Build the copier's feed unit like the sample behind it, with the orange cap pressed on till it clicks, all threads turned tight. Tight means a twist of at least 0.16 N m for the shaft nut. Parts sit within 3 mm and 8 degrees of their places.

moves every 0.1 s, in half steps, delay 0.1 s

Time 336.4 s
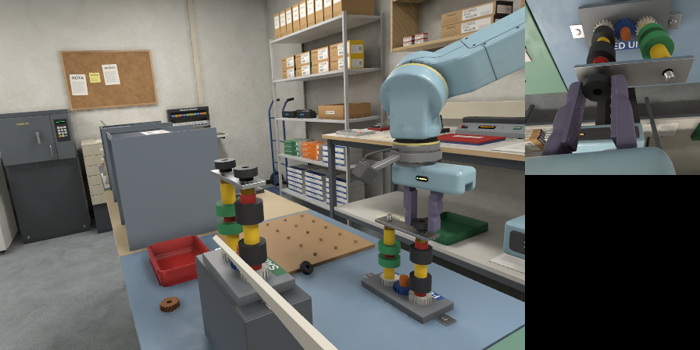C512 R554552376500600500451500587025e627474353

hold
hold
R499504502500490500510
R497504503500472500507
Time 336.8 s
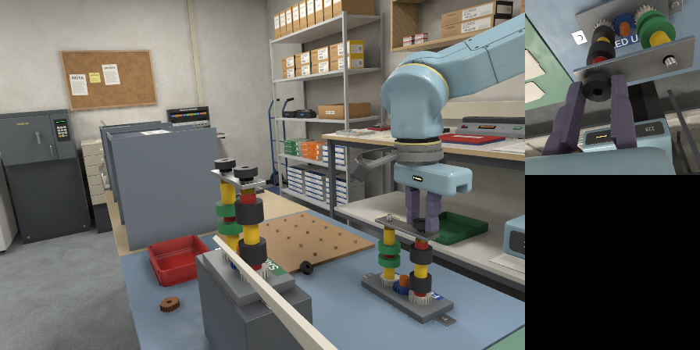C512 R554552376500600500464500593025e627476351

R492504502500438500500
R490500495500408500500
R491496490500392500500
R492498488500390500500
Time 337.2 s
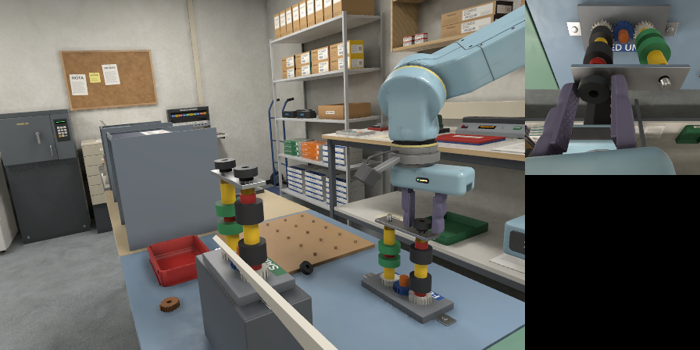C512 R553553376500600500429500571033e626471356

R496498487500390500500
R497500484500390500500
R500498485500392500500e492472538
R502498487500392500500e494476537
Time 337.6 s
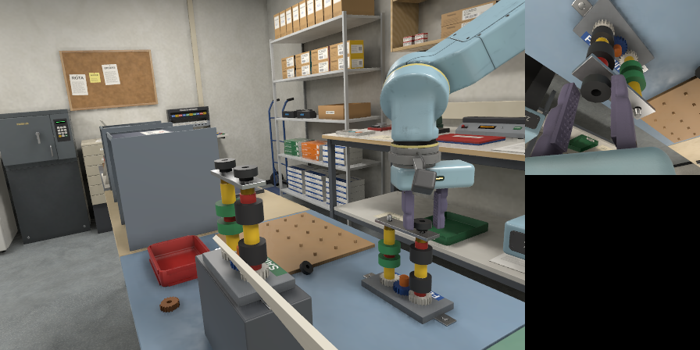C512 R552552373500600500401500486032e623462368

R507500488500390500500e495476539
R509500489500392500500
R510500491500392500500
R513500494500392500500
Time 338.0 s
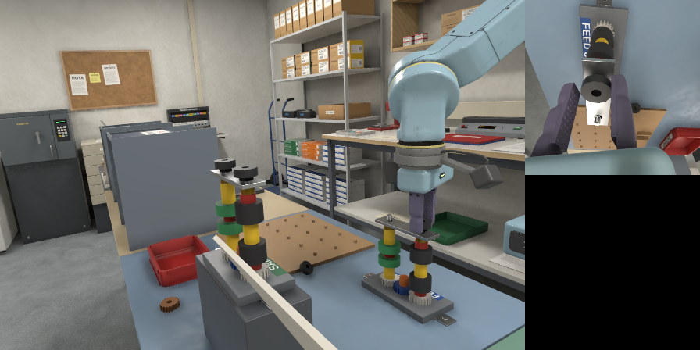C512 R553552371500600500435500424033e622458375

R513500496500392500500
R514498498500390500500
R513498502501390502500
R512500507501392502500
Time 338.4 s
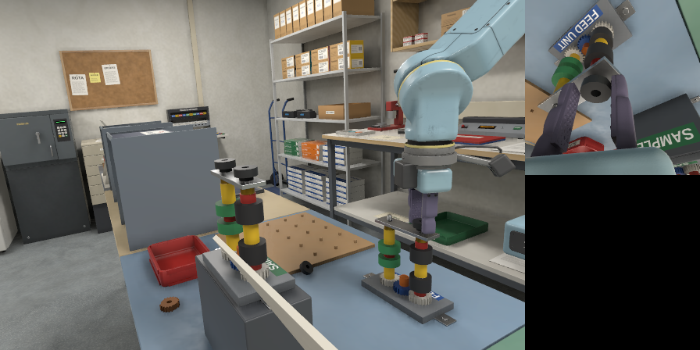C512 R556552370500600500511500401032e621453384

R512500507500390500500
R511500509502392499500e492490531
R507500510501392502500e494492531
R505500511500392500500
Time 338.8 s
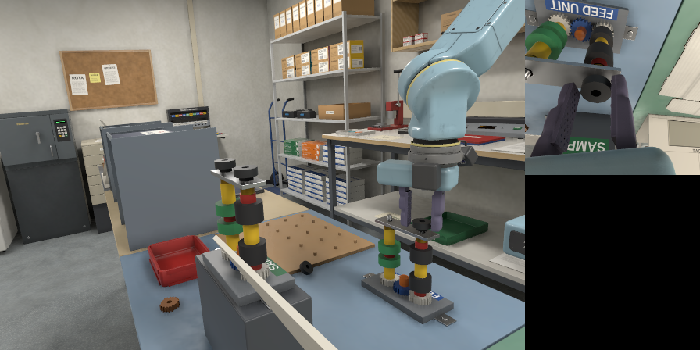C512 R559552372500600500580500440033e619450392

R502500514500390500500
R500498515500390500500
R498500513501390502500
R493500512501394502500
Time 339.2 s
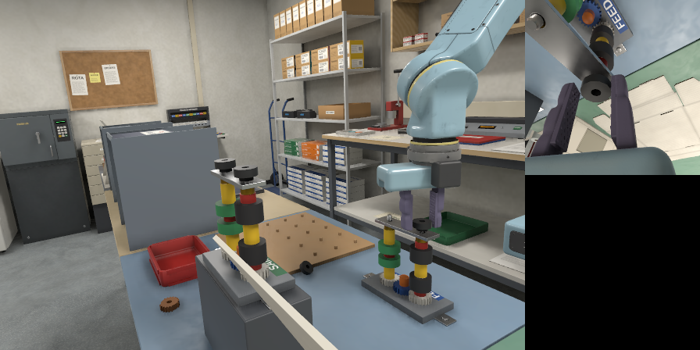C512 R559552374500600500598500518032e617449400

R492500509500414500500
R493500504500438500487
R496500499500476500500
R501500498500516500500
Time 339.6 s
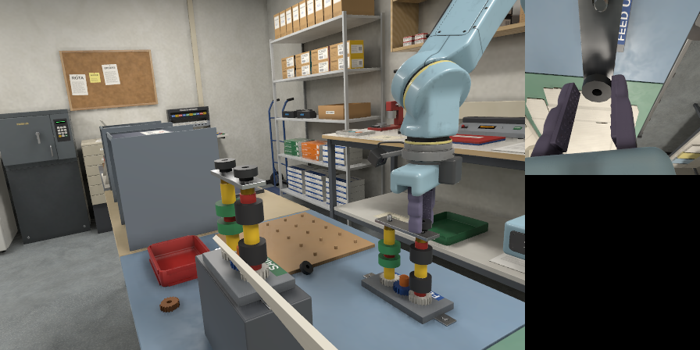C512 R558552376500600500568500573032e614450406

R502500493500562500500
R505500490500594500500
R503500489500608500492
R502500487498610499500e516502460
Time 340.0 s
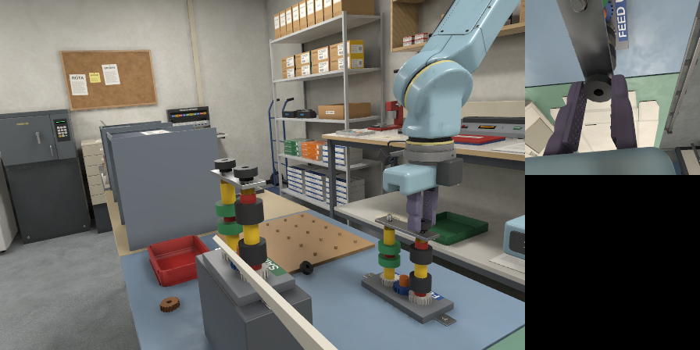C512 R558552375500600500594500534024e616450401

R499500488498612501504
R497500488500610500500
R495500489498610501500
R493502490498610501500
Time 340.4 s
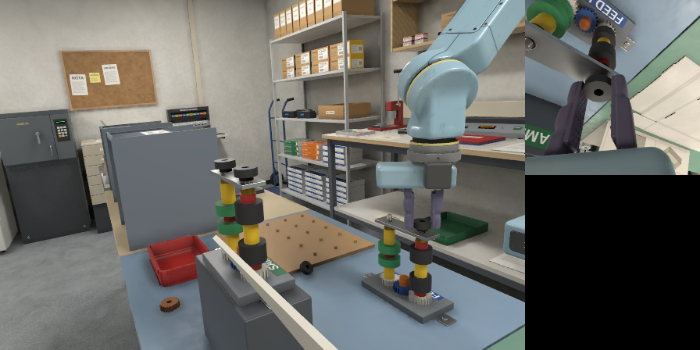C512 R558552372500600500589500454024e619451393

R491502492500610500500
R490502495500610500500
R489502497498610501500
R487502499498610499500e508518456
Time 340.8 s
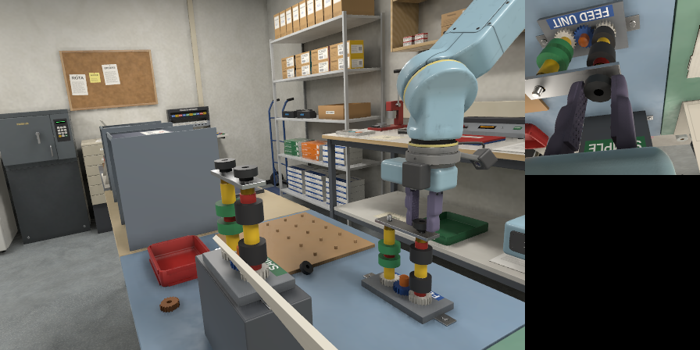C512 R557552371499600500537500407024e621452387

R488502501498610499500e508520454
R488502503500612500500e505520459
R490502507500610500500e504520463
R490502509498608501500e505522461
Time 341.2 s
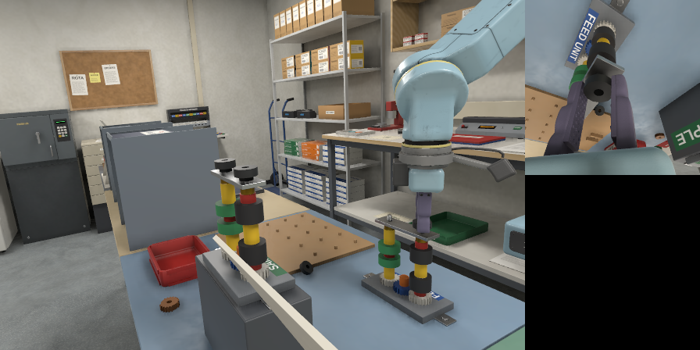C512 R554552371500600501456500410024e622456377

R493502510498608501500e507524458
R495502512498610501500e507526458
R498502513498608501500e507528458
R500504515498610501500
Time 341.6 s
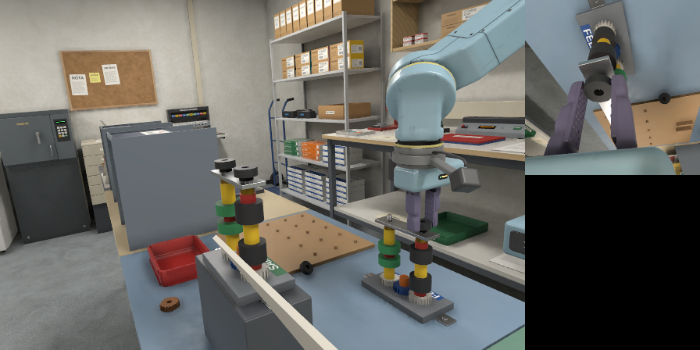C512 R553552372500600501405500470024e624461369

R502504514500610500500
R504504515500610500500
R508504512500608500500
R510504512500606500500
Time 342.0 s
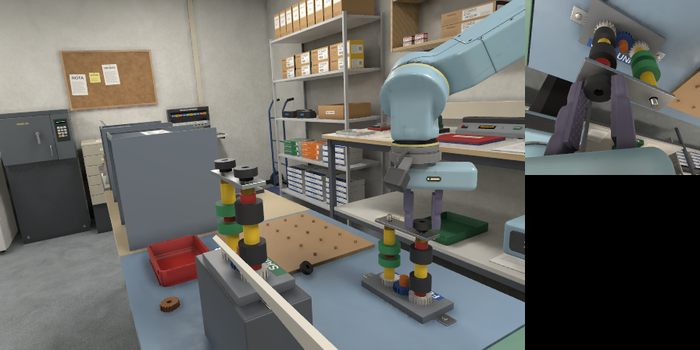C512 R553552375500600500413500549024e625468359

R509504510500588500500
R508504506500566500500
R506504505500534500500
hold
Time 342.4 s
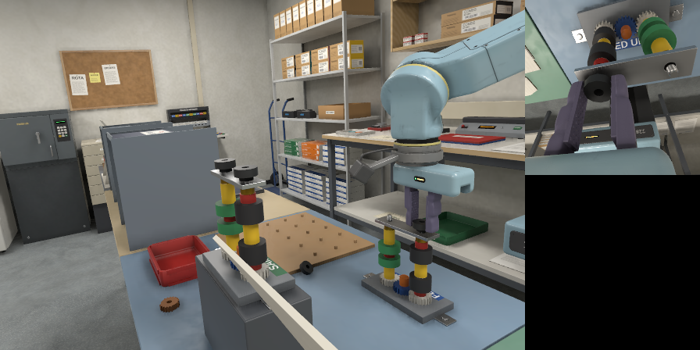C512 R554552376500600500464500593024e627476351

hold
R499504504502488499510
R497504505502472499508
R492502502500438500500
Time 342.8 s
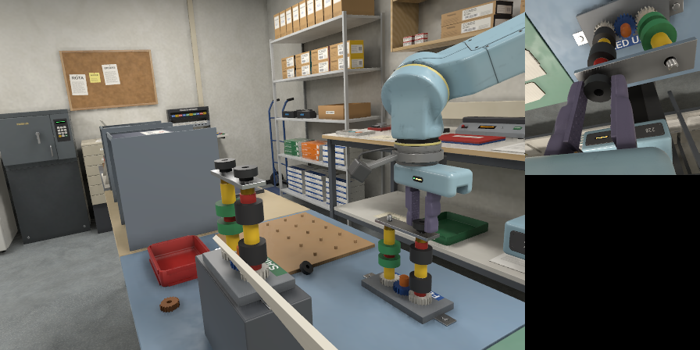C512 R554552376500600500463500593025e627476351

R491500496500406500500
R491498490500392500500
R492500488500390500500e491466540
R496500487500392500500
